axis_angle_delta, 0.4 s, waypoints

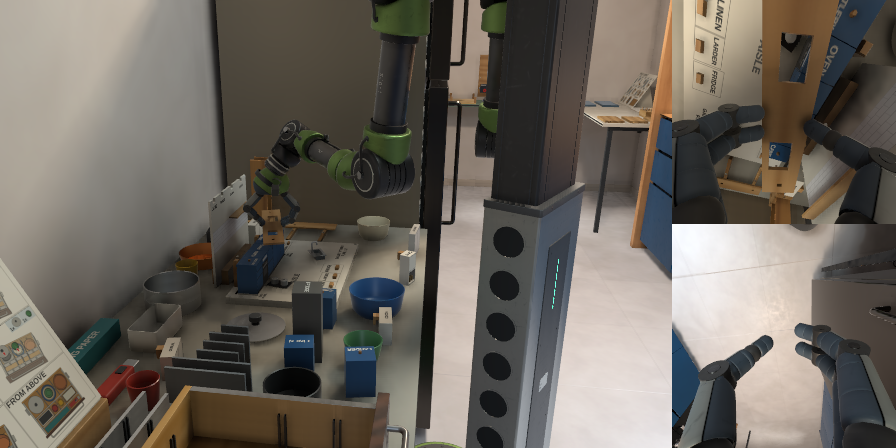R 172 -618 150, 0 0 -100, 88 48 0, 23, tips 0 -21 146, 12 20 147, -12 20 147. L 500 153 147, 0 0 -100, 68 73 0, 38, tips 0 28 129, 12 -27 131, -12 -27 131. Base. Camera -543 1169 640, 60 -73 -32, -77 -63 0

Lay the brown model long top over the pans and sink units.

right position: 0.0 0.0 0.0; gripper: 2.4; thumb: 0.0 0.0 0.0; index: 0.0 0.0 0.0; middle: 0.0 0.0 0.0
left position: 1.6 2.4 -3.1; rotation: 0.03 -0.02 -1.00 16.8; gripper: 2.3; thumb: 0.0 -0.3 -0.1; index: 0.0 0.3 -0.1; middle: 0.0 0.2 -0.1
